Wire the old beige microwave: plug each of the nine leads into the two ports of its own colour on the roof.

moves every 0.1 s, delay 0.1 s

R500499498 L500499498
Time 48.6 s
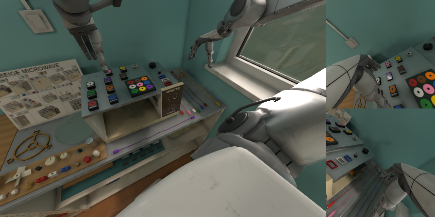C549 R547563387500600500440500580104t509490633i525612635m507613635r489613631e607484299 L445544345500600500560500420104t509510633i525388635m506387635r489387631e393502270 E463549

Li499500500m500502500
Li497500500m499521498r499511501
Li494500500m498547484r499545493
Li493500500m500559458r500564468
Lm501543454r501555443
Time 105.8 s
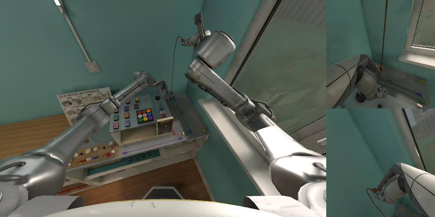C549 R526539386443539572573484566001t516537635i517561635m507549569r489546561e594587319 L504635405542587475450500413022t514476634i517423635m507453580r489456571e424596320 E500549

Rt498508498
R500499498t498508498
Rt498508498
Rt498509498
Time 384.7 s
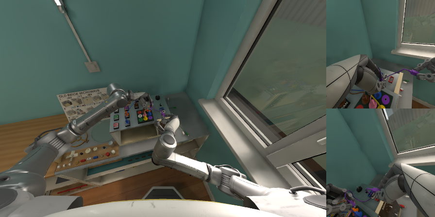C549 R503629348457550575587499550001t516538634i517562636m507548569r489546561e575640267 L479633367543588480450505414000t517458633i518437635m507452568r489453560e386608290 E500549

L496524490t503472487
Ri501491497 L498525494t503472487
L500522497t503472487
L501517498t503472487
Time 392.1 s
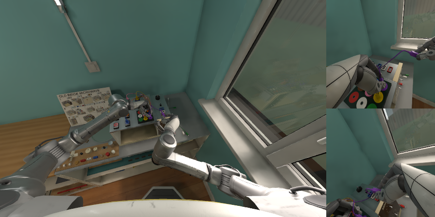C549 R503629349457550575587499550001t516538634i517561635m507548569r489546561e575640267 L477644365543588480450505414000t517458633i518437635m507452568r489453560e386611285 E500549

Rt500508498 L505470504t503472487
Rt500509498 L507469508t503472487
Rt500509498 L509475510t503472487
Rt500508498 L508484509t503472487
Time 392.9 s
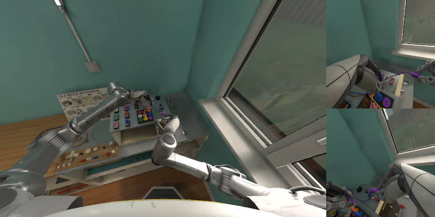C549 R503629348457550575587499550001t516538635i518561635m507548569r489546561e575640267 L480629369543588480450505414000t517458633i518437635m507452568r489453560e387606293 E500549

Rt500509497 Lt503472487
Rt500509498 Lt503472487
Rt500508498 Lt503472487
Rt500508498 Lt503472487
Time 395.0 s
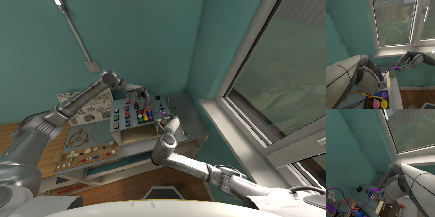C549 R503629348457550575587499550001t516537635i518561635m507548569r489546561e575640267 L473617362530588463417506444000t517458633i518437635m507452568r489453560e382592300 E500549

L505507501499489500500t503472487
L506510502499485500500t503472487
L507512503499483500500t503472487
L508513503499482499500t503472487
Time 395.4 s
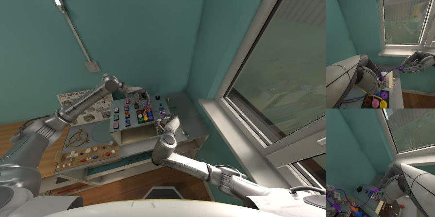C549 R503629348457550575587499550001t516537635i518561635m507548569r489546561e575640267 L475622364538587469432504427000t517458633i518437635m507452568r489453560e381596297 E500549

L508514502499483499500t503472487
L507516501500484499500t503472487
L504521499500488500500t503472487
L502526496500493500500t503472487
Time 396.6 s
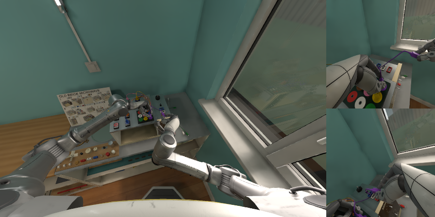C549 R503629349457550575587499550001t516537635i518561635m507548569r489546561e575640267 L477646365546586478450504413000t517458633i518437635m507452568r489453560e385611286 E500549

Lt503472487
Lt503472487
Lt503472487
Lt503472487
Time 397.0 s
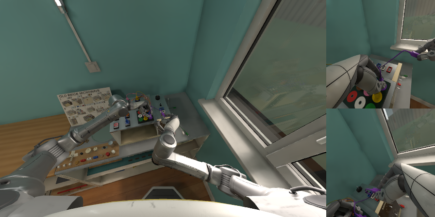C549 R503629349457550575587499550001t516537635i518561635m507548569r489546561e575640267 L477647365546586478450505413000t517458633i518437635m507452567r489453560e385612286 E500549

L501505498t503472487
L501506498t503472487
L500507498t503472487
L500507498t503472487
Lt503472487
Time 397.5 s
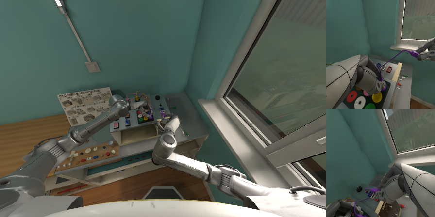C549 R503629349457550575587499550001t516537635i518561635m507548569r489546561e575640268 L477647365546586479450505413000t517458633i518437635m507452567r489453560e386612286 E500549

Rt502509498 Lt503472487
L500507498t503472487
Lt503472487
L500509497t503472487
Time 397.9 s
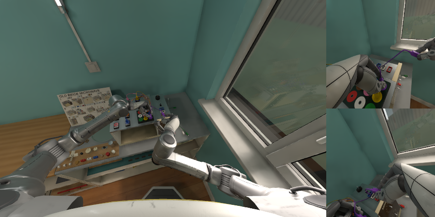C549 R503629349457550575587499550001t516538635i518561635m507548569r489546561e575640268 L477647365546586479450505413000t517458633i518437635m507452567r489453560e386612286 E500549

L500511497t503472487
L500513497t503472487
L500514497t503472487
L500514497t503472487
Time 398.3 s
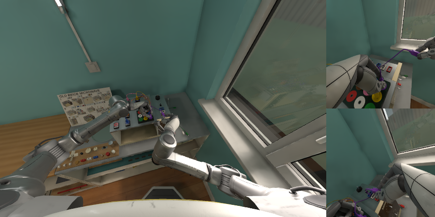C548 R503629349457550575587499550001t516538635i518561635m507548569r489546561e574640268 L477648365546587479450505414000t517458633i518437635m507452567r489453560e386612286 E500549

L500512498t503472487
Rt503509497i500492497 L500507498t503472487
Rt503509497 L501504499t503472487
Rt503509497 L501504499t503472487
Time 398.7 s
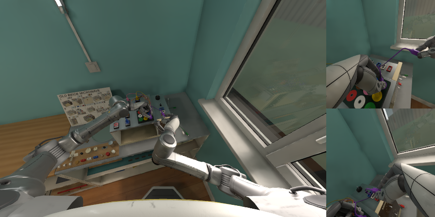C549 R503629349457550575587499550001t516538635i517561635m507548569r489546561e574640268 L477648365545587479450505413000t517458634i518437635m507452567r489453560e386612286 E500549

Rt503508498 Lt503472487
Rt503508498 Lt503471487
Rt503508498 Lt503472487
Rt503509498 L501503499t503472487
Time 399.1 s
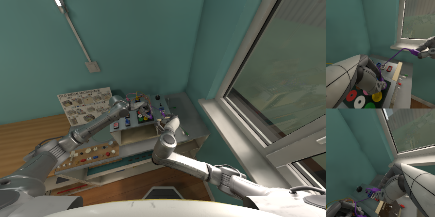C549 R503629349457550575587499550001t516538635i517561635m507548569r489546561e575640268 L477648365545587479450505413000t517458634i518437635m507452567r489453560e386612286 E500549

L501499499t503472487
L501496498t503471487
Lt503471487
Lt503471487
Lt503471487
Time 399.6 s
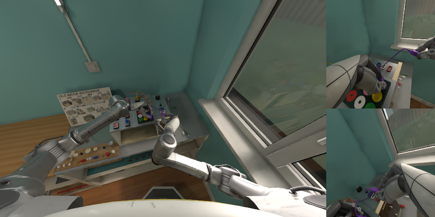C549 R503629348457550575587499550001t516538635i517561635m507548569r489546561e575640267 L477648364545587478450504413000t517459634i518437635m507452567r489453560e386612285 E500549

Lt503471487
L501497499t503471486
Lt503472487i504528487
L501498499t501483492i502518492m500500502r500501503
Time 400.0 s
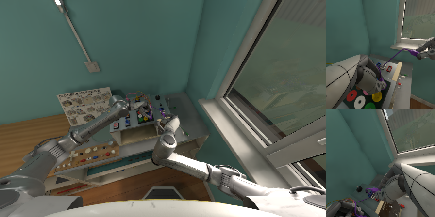C549 R503628348457550575587499550001t516538635i517561635m507548569r489546561e575640267 L477647364545586478450504413000t517459634i518437635m507452567r489453560e386612285 E500549

Lt499503499i500499499m500501504r500501506
L501499499t497516500i498487500m500501508r500504508
Lt497517501i499485501m500501508r500503508
Lt498515501i499486501m500500507r500501508
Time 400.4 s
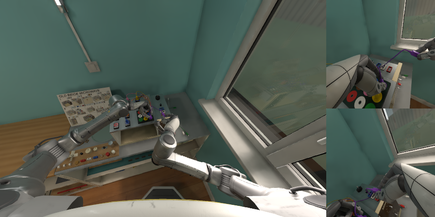C549 R503629348457550575587499550001t516538635i517561635m507548569r489546561e575640267 L477647365545586478450504413009t516467634i517431635m507453572r489456567e386612285 E500549

L501501499t499506500i500495500m500500506r500500507
L502496499t500501500i500500499m499499506
L502489499t500499500i500502500m499498508r500499503
R500499499501501500500 L502478499m499498507
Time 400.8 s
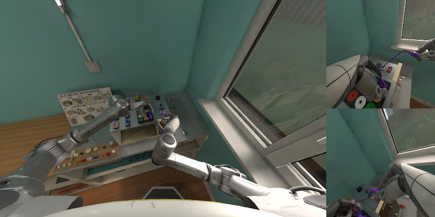C549 R503629349457550575587499550001t516538635i517561635m507548569r489546561e575640267 L477646365545586478450504413023t514477634i516422635m507453580r489457574e386611286 E500549

R498499498504501500500 L501470498m500500501r500500498
R494498497508502500500 L500469497498499500500r500500497
R492498497510503500500 L500473496495496500500
R490498499512504500500e492499505 L500479495491493499500m500500498
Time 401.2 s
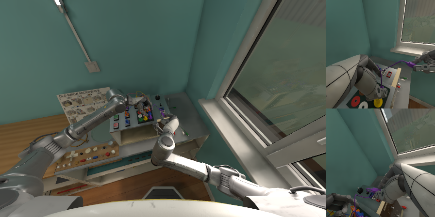C549 R501628348459544580588495548001t516538635i517561635m507548569r489546561e573640266 L477634364546586477452502413022t514476634i517423636m506453583r489456572e383607289 E500549

R489498499513504499500 L499484494489490499500m500500498
R490498499513504499500 L499486493487489499500
R491498498512504499500 L498488492486488499500
R493498498509503500500 L499488491486488499500i499499500
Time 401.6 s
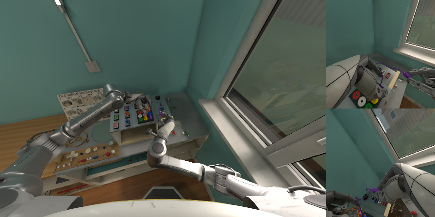C549 R497627349465529589590486540001t516538635i517561635m507548569r489546561e569640268 L477627361551580470465487407022t514476634i517423636m507453581r489456572e383605289 E500549

R496498499506501500500 L499488491486488499500
L499488491486488499500
R501500499 L499488492486488499500
L499489492486488499500
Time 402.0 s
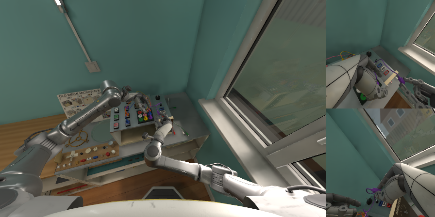C549 R495626349467522592591483538001t516538635i517561635m507548569r489546561e567640269 L476622358559572464482468407022t514476634i516423636m507453581r489456572e382604290 E500549

L499488491486488499500
L499488491487488499500
L500490492487488499500
L504495494486488498500
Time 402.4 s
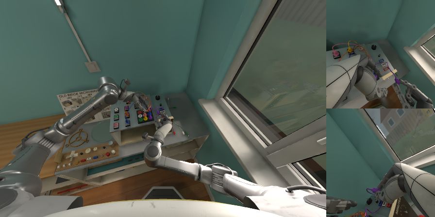C549 R495626349466523591591483538001t516538635i517561635m507548569r489546561e567640269 L475617355567564462498450413022t514476634i516423636m507453581r489456572e381602291 E500549

L508501497486489499500
L513508500487489499500
L516512502488490499500
L513511502491492499500
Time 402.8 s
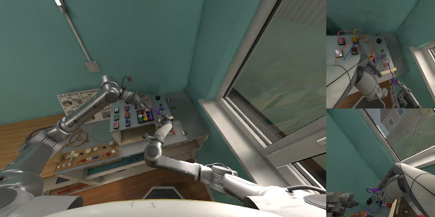C549 R495626349466523591591483538001t516538635i517561635m507548569r489546561e567640269 L479619354575554462511434426022t514476634i516423636m507453581r489456572e386605293 E500549

L509507501495495500500
hold
hold
L501499499500500500500i500501500
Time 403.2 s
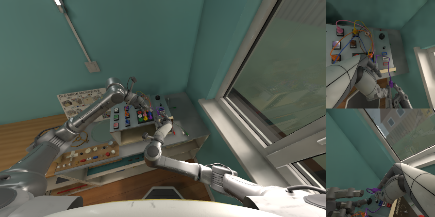C549 R495626349466523591591483538001t516538635i517561635m507548569r489546561e567640269 L482621355578551463515429431022t514476634i516423636m507453581r489456572e388606294 E500549

L504500499t500496500i500505500
L508502498t500496499r500500499
L513504498500501500500t501486497i502514497m500500497r500500497
L517505498499502500500t500499500i500502500m501500500r500500499
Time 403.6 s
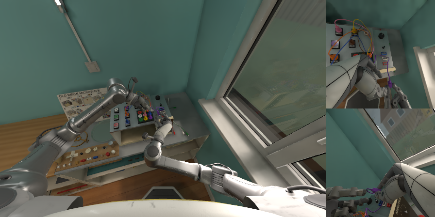C549 R495626349466523591591483538001t516538635i517561635m507548569r489546561e567640269 L485623355577551463514429431013t515470633i517429635m507453580r489456571e390607295 E500549

L519505497t500497500i501506499m501500500
L517504498500501500500t500490498i501511497m500500498r500500499
L512502498t499502501i499497501m499500501r500500501
L507500498i499493501
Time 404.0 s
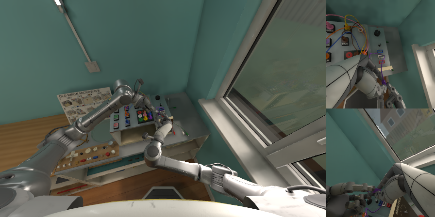C549 R495627349466523591591483538001t516538635i517562635m507548569r489546561e567640269 L491625354577551461513428432002t516464633i517437634m507453578r489456570e394608297 E500549

L504500498t499508502i499489502
Li499496500
Lt500501500
hold
Lt501496500i500501500
Lt501494500i500504500
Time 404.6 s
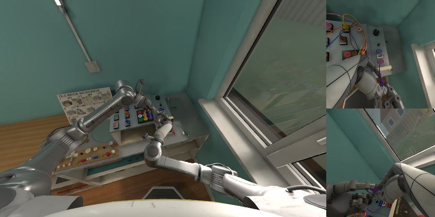C549 R495626349466523591591483538001t516538635i517562635m507548569r489546561e567640269 L492625354577551461513428432014t515471634i516428635m507453581r489456571e394609297 E500549

hold
Lt501495500i500504500
Lt501496500i501504500
Lt501496500i501504500
